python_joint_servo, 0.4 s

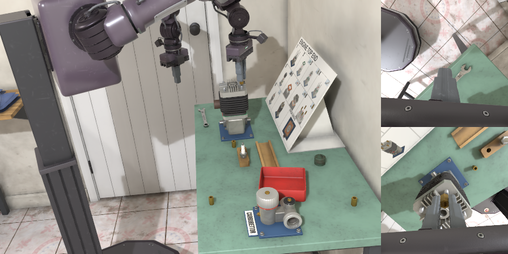R joints 110 10 -122 78 -66 25 -147, 550 -56 226, 0 0 -100, -83 -56 0, 12. L joints 107 53 -126 112 -65 1 -109, 426 252 150, 0 0 -100, 97 25 0, 0. Torso joints 811. Base. Camera -99 -1223 755, 31 83 -47, 91 -41 -11
right.servo_j([1.913, 0.180, -2.129, 1.360, -1.145, 0.429, -2.561])
right.gripper.move(0.012)
left.servo_j([1.861, 0.921, -2.205, 1.963, -1.136, 0.010, -1.897])
left.gripper.move(0.000)
torso.move(0.811)
base.move(0.000, 0.000, 0.000)

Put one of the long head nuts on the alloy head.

right.servo_j([1.915, 0.188, -2.129, 1.371, -1.144, 0.425, -2.559])
right.gripper.move(0.000)
